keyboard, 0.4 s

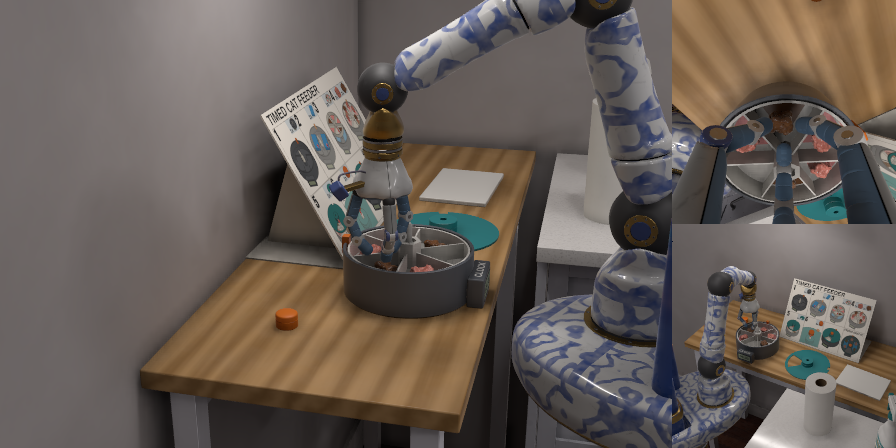R 63 545 1328, 0 100 1, -20 -1 98, 29, tips 0 -23 147, 20 11 147, -19 11 147. Base. Camera 641, -1 36 93, 100 2 0

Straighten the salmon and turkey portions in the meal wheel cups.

> d1 f7 s2 e13 x6 thumb 0 2 0 index -2 -1 0 middle 2 -1 -1
